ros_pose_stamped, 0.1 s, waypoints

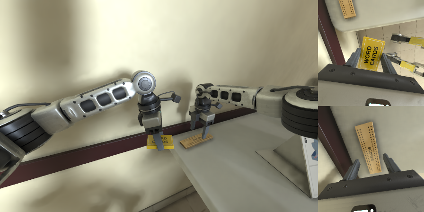R 595 -197 58, 0 0 -100, -90 -43 0, 68. L 448 -7 136, 0 -24 -97, -100 0 0, 58. Base. Camera 132 -1 412, 91 -1 -42, -1 -100 0
right_pose: {position: {x: 0.5955, y: -0.1968, z: 0.0582}, orientation: {x: 0.847, y: -0.532, z: -0.001, w: 0.000}}
right_gripper: {position: 0.0682}
left_pose: {position: {x: 0.4483, y: -0.0070, z: 0.1358}, orientation: {x: 0.702, y: -0.703, z: 0.084, w: 0.085}}
left_gripper: {position: 0.0576}
base: {forward: 0.0000, left: 0.0000, turn_left: 0.000}

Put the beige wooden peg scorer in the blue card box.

right_pose: {position: {x: 0.5963, y: -0.1972, z: 0.0159}, orientation: {x: 0.847, y: -0.531, z: 0.000, w: 0.000}}
left_pose: {position: {x: 0.4482, y: -0.0069, z: 0.1360}, orientation: {x: 0.701, y: -0.703, z: 0.086, w: 0.085}}
left_gripper: {position: 0.0557}
